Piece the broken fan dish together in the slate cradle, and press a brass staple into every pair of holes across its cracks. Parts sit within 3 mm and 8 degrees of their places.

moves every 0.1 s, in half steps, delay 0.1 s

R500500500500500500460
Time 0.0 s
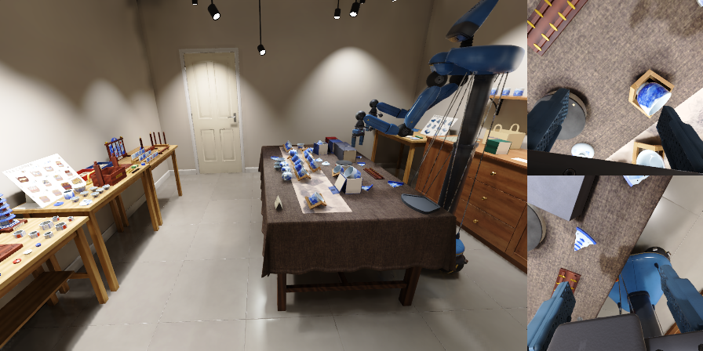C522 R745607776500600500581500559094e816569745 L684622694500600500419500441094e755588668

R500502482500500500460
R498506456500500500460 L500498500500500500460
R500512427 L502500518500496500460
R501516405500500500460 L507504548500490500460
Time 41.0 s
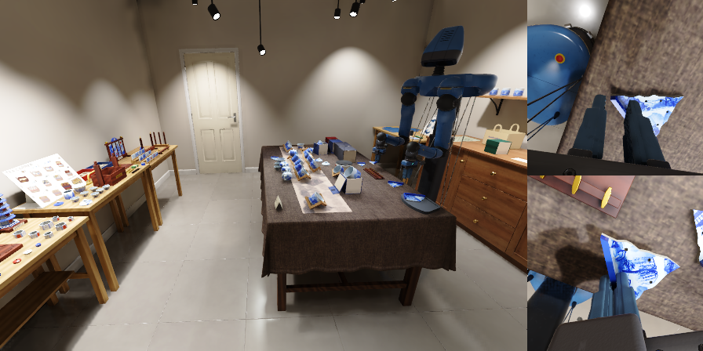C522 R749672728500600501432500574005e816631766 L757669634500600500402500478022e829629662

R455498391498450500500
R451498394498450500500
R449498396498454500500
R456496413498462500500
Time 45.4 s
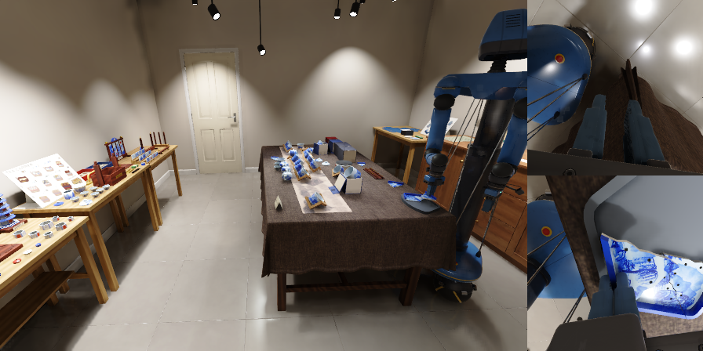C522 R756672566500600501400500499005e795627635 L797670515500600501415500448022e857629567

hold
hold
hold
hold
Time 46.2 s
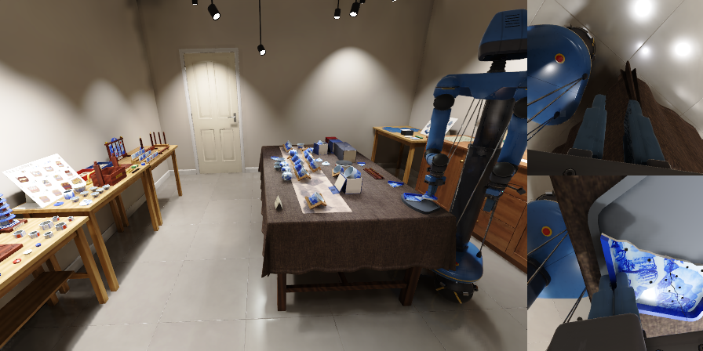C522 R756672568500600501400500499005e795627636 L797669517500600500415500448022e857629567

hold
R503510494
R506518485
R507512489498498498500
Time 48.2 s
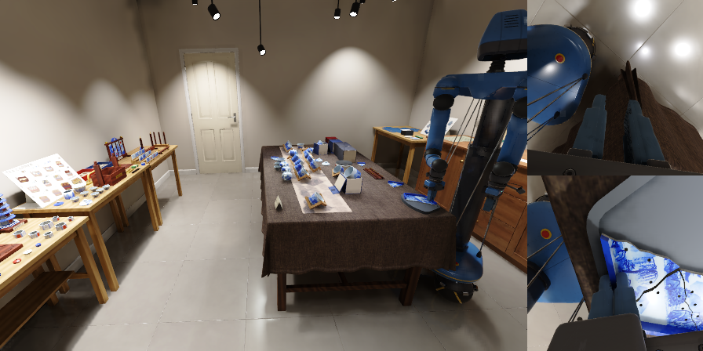C522 R757680568500600500400500499005e796627637 L797669517500600500415500448022e857629567

hold
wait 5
R500502500500500500513
hold
hold
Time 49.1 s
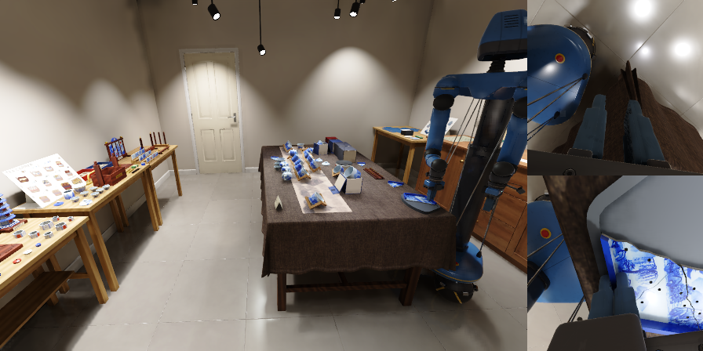C522 R757680569500600500400500499005e797628638 L797669518500600500415500448022e857629567

hold
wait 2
R500498500
hold
hold
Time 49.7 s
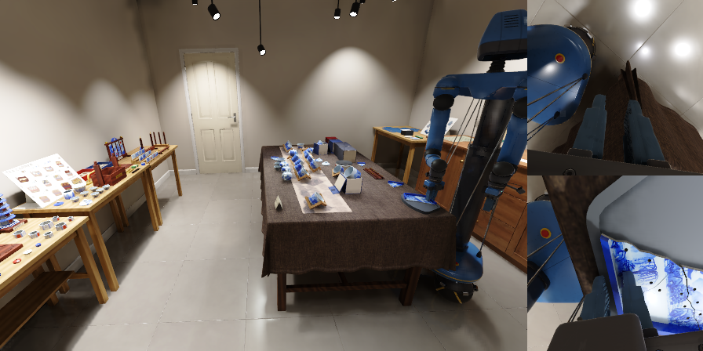C522 R757680569500600500400500499018e797628638 L797669518500600500415500448022e857629567

hold
R500488500
R500474500
R500464500
R499462504500502500504
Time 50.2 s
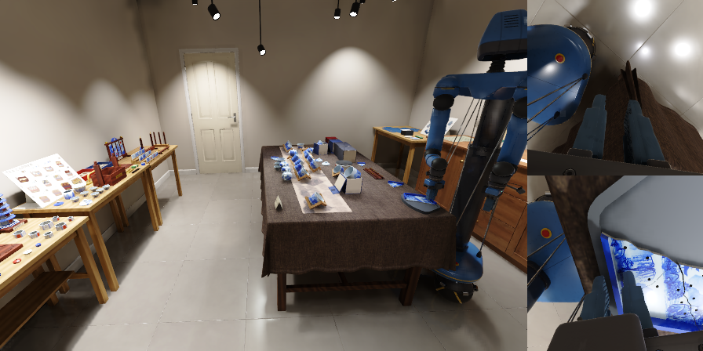C522 R757678569500600500400500499018e796628638 L797669518500600500415500448022e857629567

R492474529500508500500
R482492559500518500500
R474500586500526500500
R468498605500532500500
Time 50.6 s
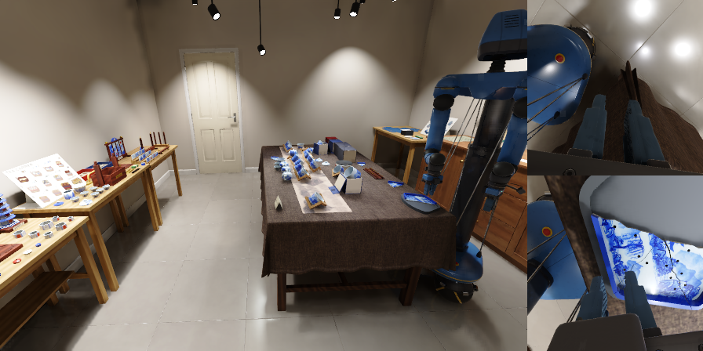C522 R754672577500600499400500508022e799629645 L797669517500600500415500448022e857629567

R467498612500534500500
R467500612502534500500
R469500611502534500500
R471498613502534500500
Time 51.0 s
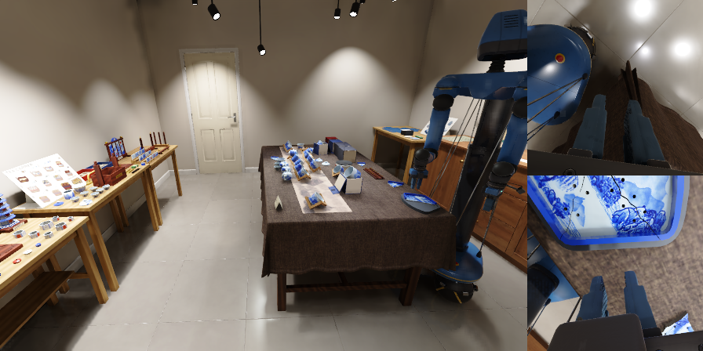C522 R747672602501600499406501533022e806631656 L797669518500600500415500448022e857629567

R473498615502536500500
R473498615502536502500
R473498615502534502500
R475500614502534500500
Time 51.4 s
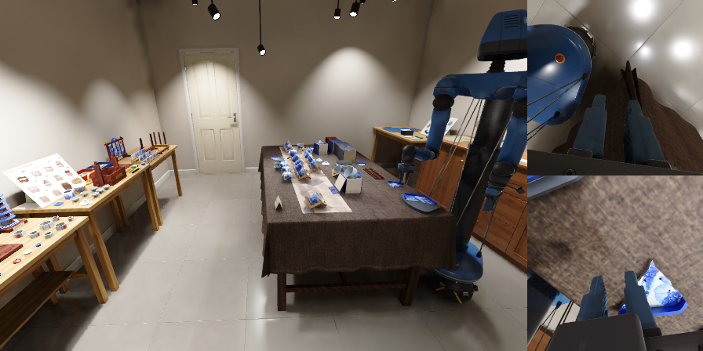C522 R742672624501600499416501555022e812631660 L797669518500600500415500448022e857629567

R480500616502536500500
R480498616502536502500
R480498616502534502500
R482498618502534500500
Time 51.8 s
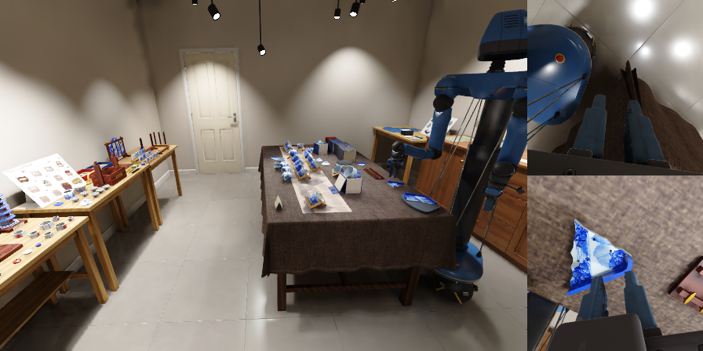C522 R737671652500600499436501577022e815630658 L797669518500600500415500448022e857629567

R482498618502536500500
R484498617502536500500
R486500619502534500500
R488498619502534500500
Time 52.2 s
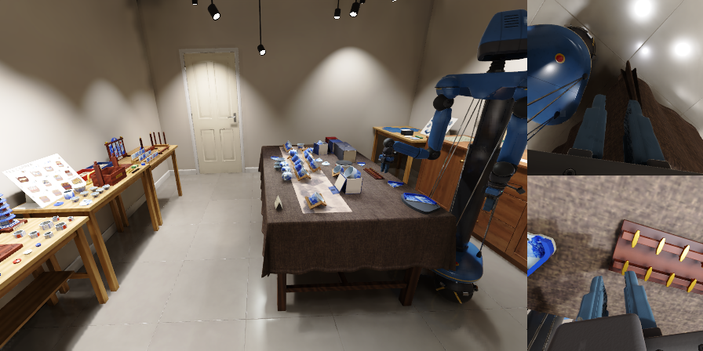C522 R734671678500600498459502591022e808631658 L797669518500600500415500448022e857629567

R490498618504534499500
R490498618504534499500
R492498620502536500500
R494498620502536500500
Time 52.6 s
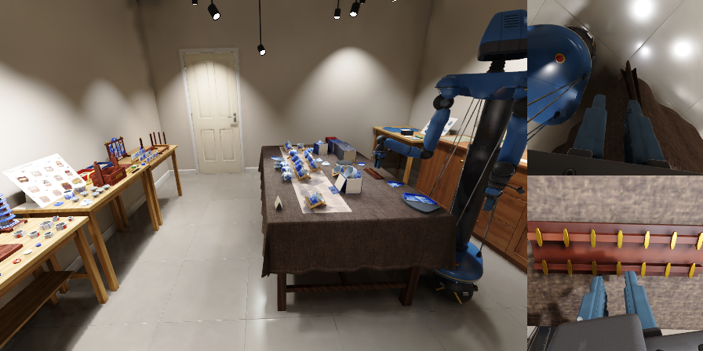C522 R733671704500600499484501599022e798630665 L797669518500600500415500448022e857629567

R494498620502534500500
R496498620502534500500
R498496619502534500500
R500496619502536500500
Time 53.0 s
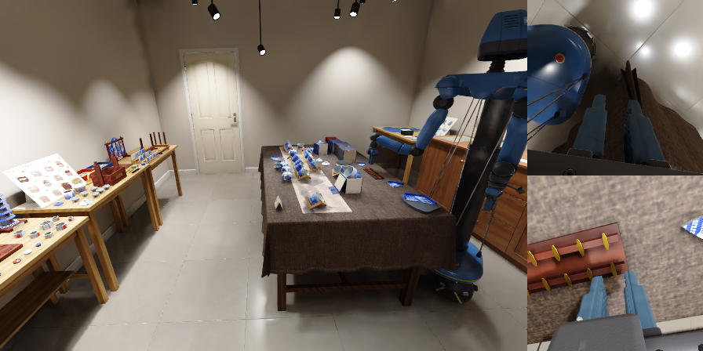C522 R733670730500600499511501599022e788626678 L797669518500600500415500448022e857629567

R502498619502536502500
R504498617502534502500
R504496600502528500500
R502496576502522500500
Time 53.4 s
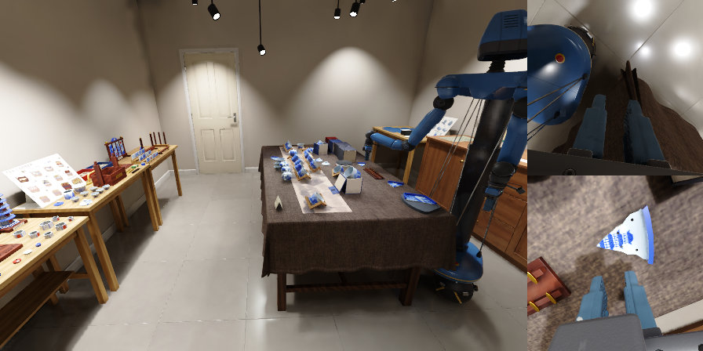C522 R733670752500600499534501594022e783621690 L797669518500600500415500448022e857629567

R502498540
R500498512
R498498500500500500500
hold
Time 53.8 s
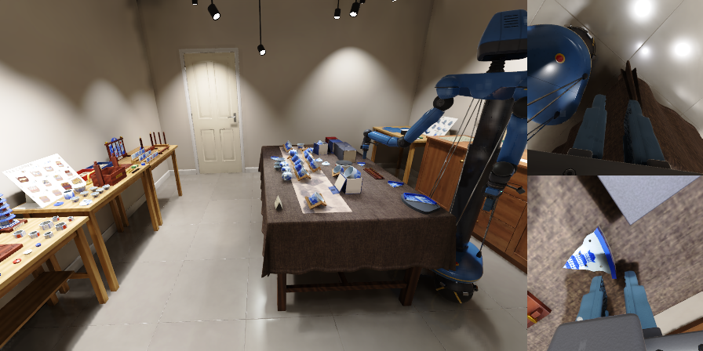C522 R734670762500600500543500590022e780617697 L797669518500600500415500448022e857629567

hold
hold
R494524499502492500500
R490548497502486500500
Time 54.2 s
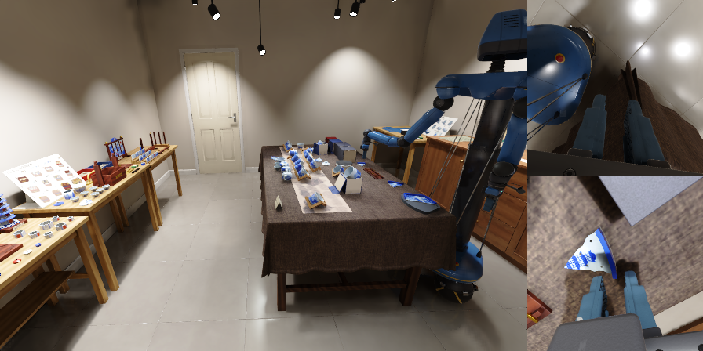C522 R734670763500600500542500591022e780617697 L797669518500600500415500448022e857629567

R494552497
R498542500
R500530500
R502520500
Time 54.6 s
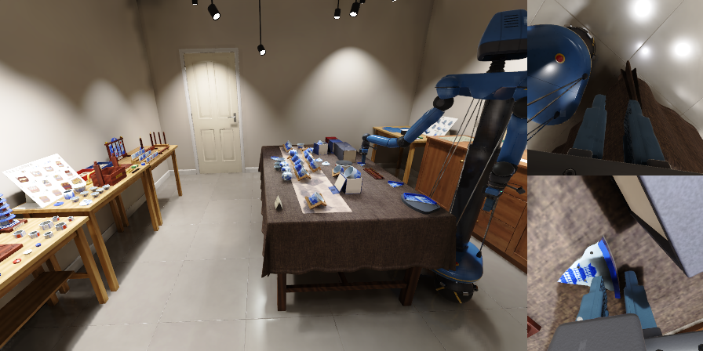C522 R732681762500600500537500593022e779616697 L797669518500600500415500448022e857629567

R502510500
hold
hold
R500500500500500500478
hold
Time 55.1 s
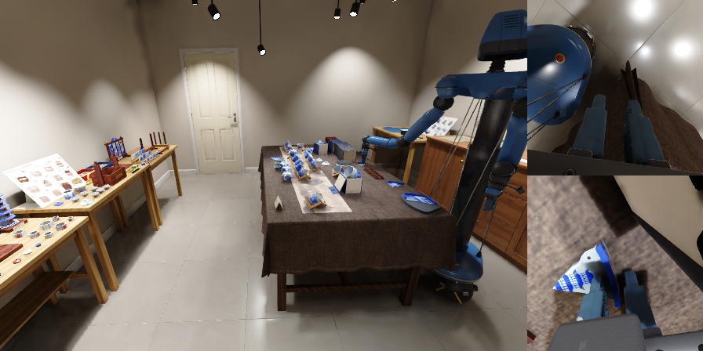C522 R733683762500600500537500593022e779616697 L797669518500600500415500448022e857629567

hold
hold
hold
hold
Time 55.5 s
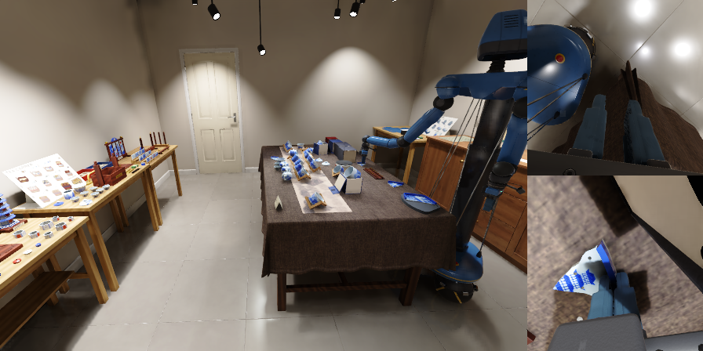C522 R733683762500600500537500593006e779616697 L797669518500600500415500448022e857629567

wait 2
R500486500
R500472500
R500460498
R499456494500498500500
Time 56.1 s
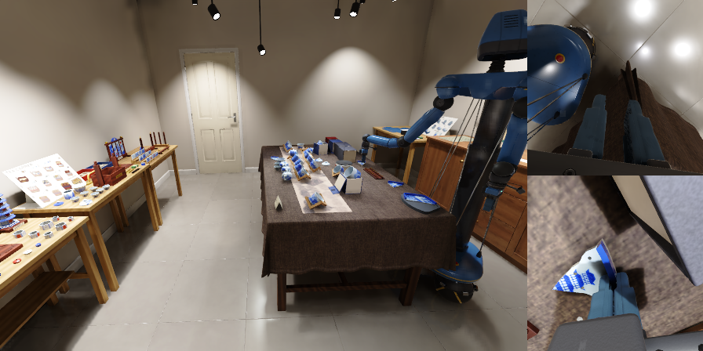C522 R732678762500600500537500593006e780617697 L797669518500600500415500448022e857629567

R498460470500490500500
R498472440498482500500
R498486409498476500500
R495496392500470500500
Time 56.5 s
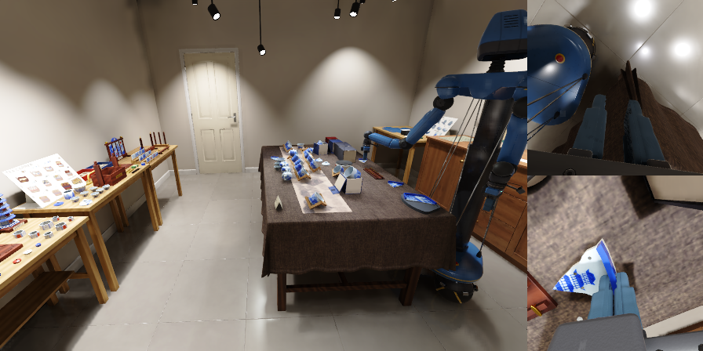C522 R732672750500600500526500597006e783622688 L797669518500600500415500448022e857629567

R494500384500468500500
R496500383498468498500
R496500385498468500500
R494502386498466500500
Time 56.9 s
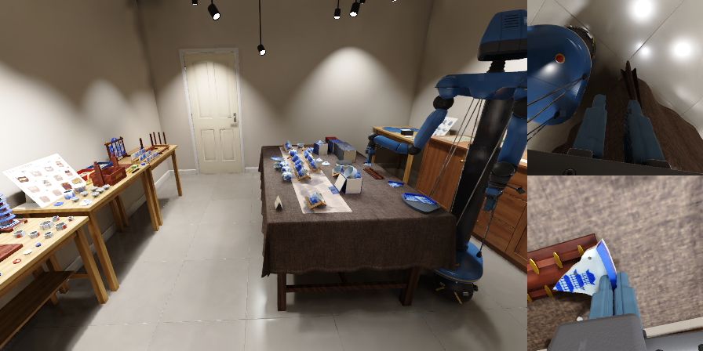C522 R731672724500600500501500600006e790628673 L797669517500600500415500448022e857629567

R494502384500468500500
R496500383500468500500
R496500383498468500500
R494500384498468500500
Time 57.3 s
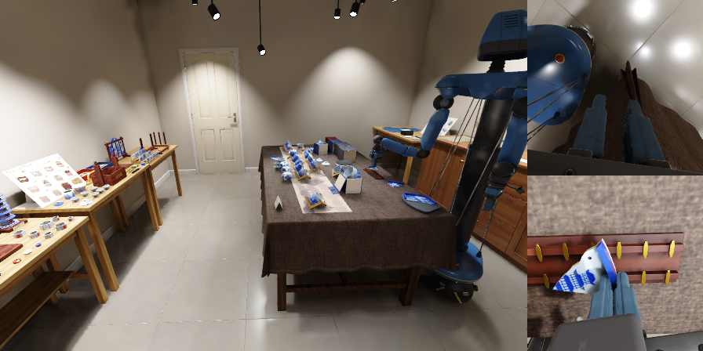C522 R730672702500600501479499598006e797630664 L797669518500600500415500448022e857629567

R494500386498466500500
R494500386498466500500
R494502384498468500500
R492500384498468500500
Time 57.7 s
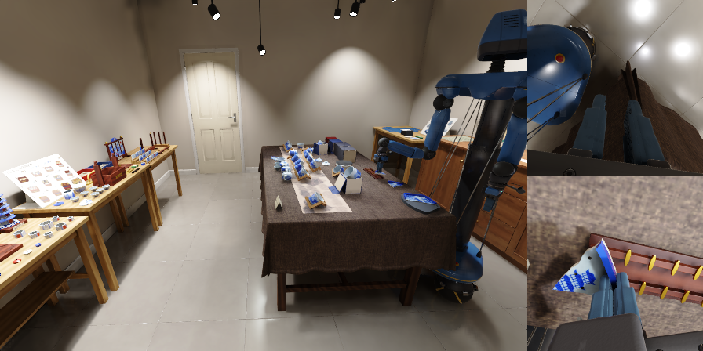C522 R728672676500600501455499589006e804631659 L797669518500600500415500448022e857629567

R494500384498468500500
R494500384498468500500
R494500382498468500500
R492500382498468500500
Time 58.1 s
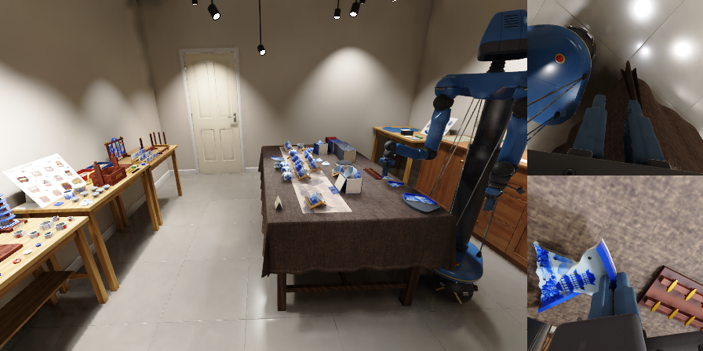C522 R727672647499600501432499574006e805631657 L797669518500600500415500448022e857629567

R492500382498466498500
R492500382498466498500
R494500382500468500500
R494500382500468500500
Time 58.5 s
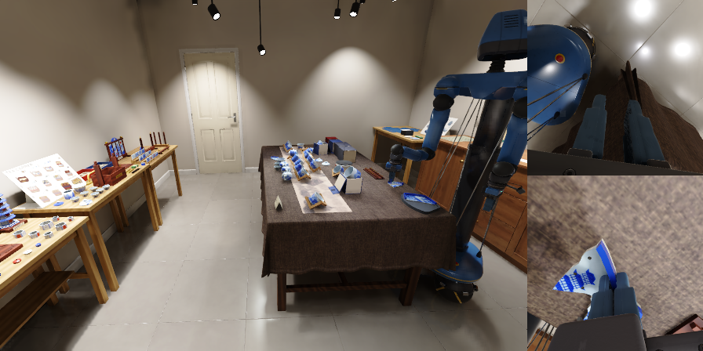C522 R726672625500600500418500557006e799630655 L797669518500600500415500448022e857629567

R492500382498468500500
R492500382498468500500
R492500382498468500500
R492498382498466500500
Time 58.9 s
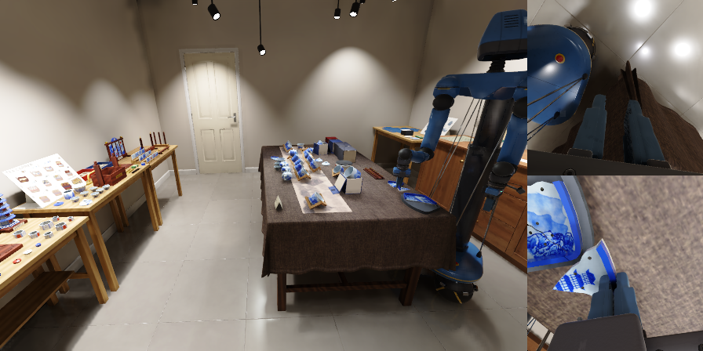C522 R725672599500600501406500535006e790628646 L797669518500600500415500448022e857629567

R492498382498466500500
R492500384498468500500
R494506400498474500500
R496512424498480500500
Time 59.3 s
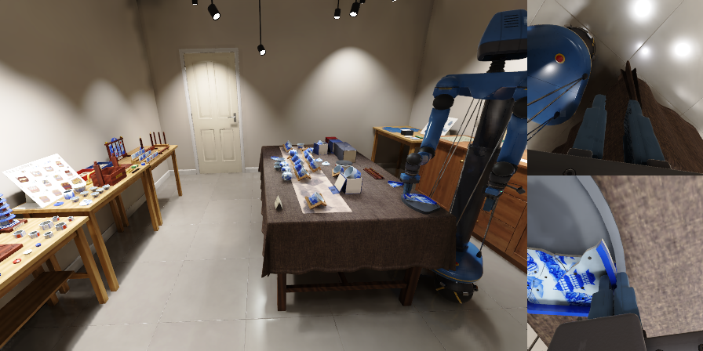C522 R723672574500600500401500511006e781623632 L797669517500600500415500448022e857629567

R498510460
R498502488500496500500
hold
hold
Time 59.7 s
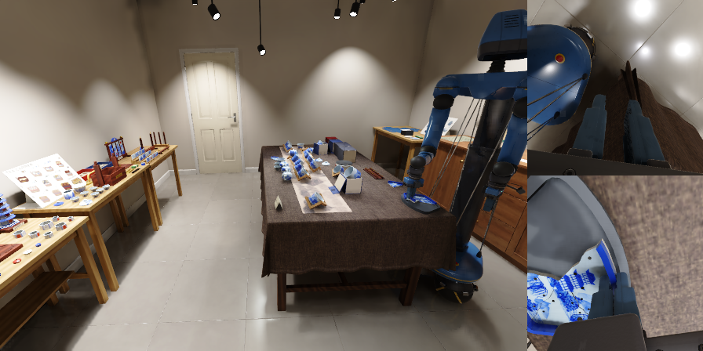C522 R723674567500600500400500503006e778619625 L797669517500600500415500448022e857629567

R500500500
hold
hold
hold
R502500502498506500500
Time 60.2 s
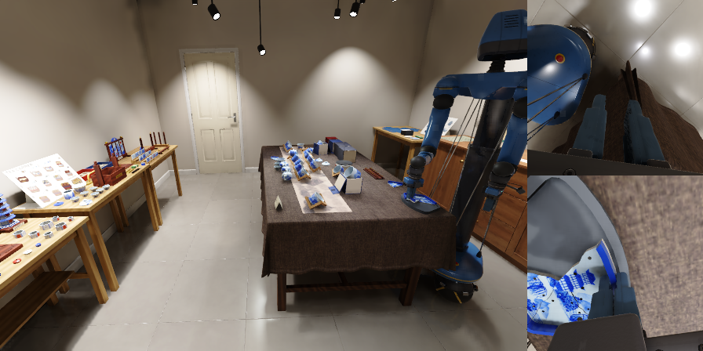C522 R723674567500600500400500504006e777619625 L797669517500600500415500448022e857629567

R503504504498508498500
R503514504500506498500
R500522502
R500522500
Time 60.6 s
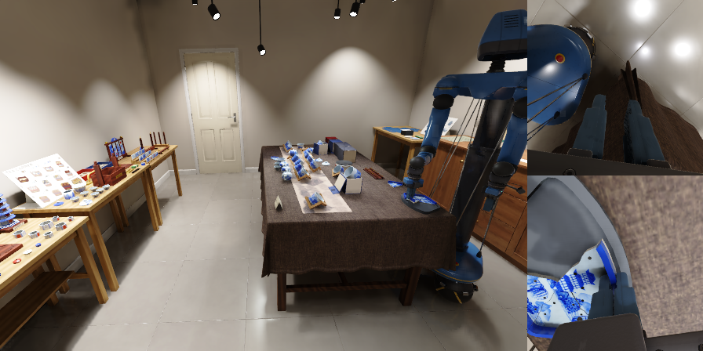C522 R723676567501600500400501508006e778619626 L797669518500600500415500448022e857629567

R500518500
R497510506
R496504513
R495502511
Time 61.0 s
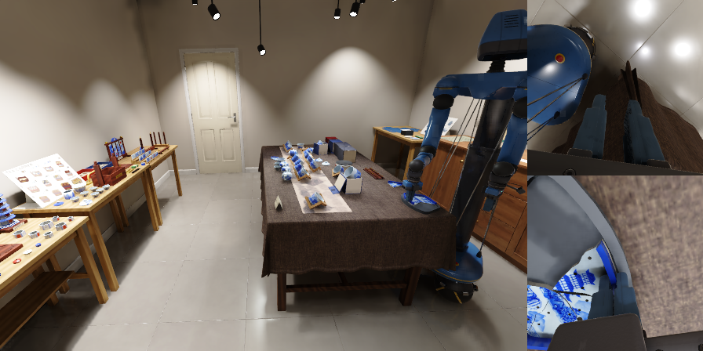C522 R723680568501600500400501508006e778620626 L797669517500600500415500448022e857629567

hold
R500500500
hold
hold
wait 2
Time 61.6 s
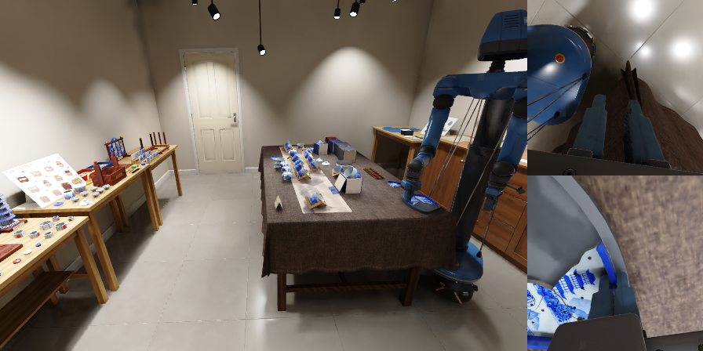C522 R722680569501600500400501508006e778620627 L797669518500600500415500448022e857629567

R500500500500502500512
hold
hold
hold
hold
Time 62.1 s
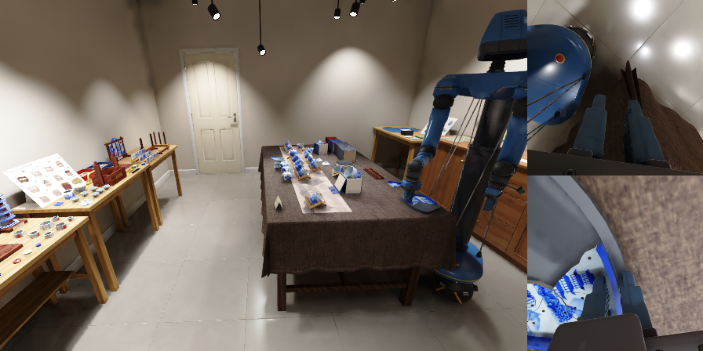C522 R722680569501600500400501509018e778620627 L797669518500600500415500448022e857629567

hold
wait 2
R500486500
R500472500
R500464500
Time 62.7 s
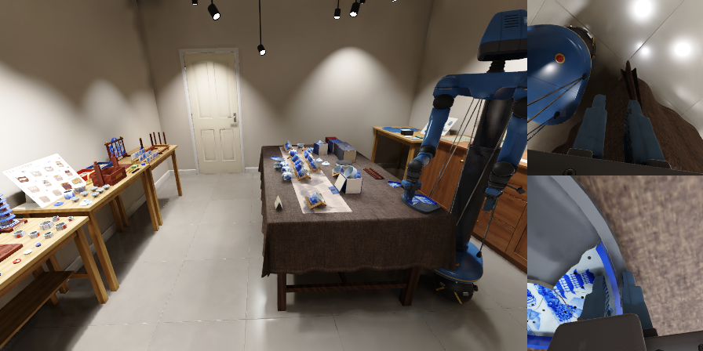C522 R722679569501600500400501509018e778620627 L797669518500600500415500448022e857629567

R502464502500502500504
R505476509500522500500
R509492521500548500500
R512498529500570500500
